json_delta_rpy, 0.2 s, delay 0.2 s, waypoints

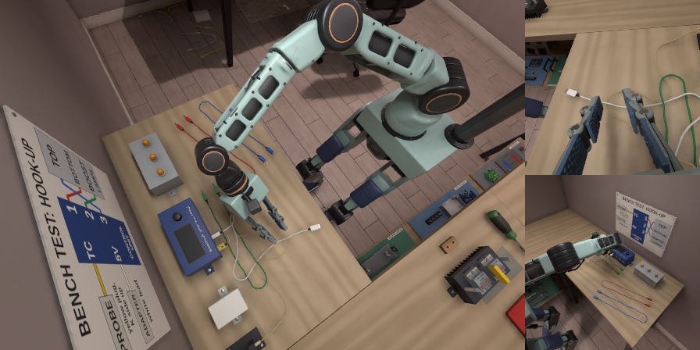R 560 64 97, -23 67 -70, 95 31 -1, 35. Camera 682 101 744, -26 -28 -93, -84 54 7

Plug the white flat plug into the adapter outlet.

{"arm": {"position": {"x": -14.1, "y": 11.4, "z": 0.0}, "rotation": {"roll": 0.1, "pitch": 0.4, "yaw": 17.8}}}
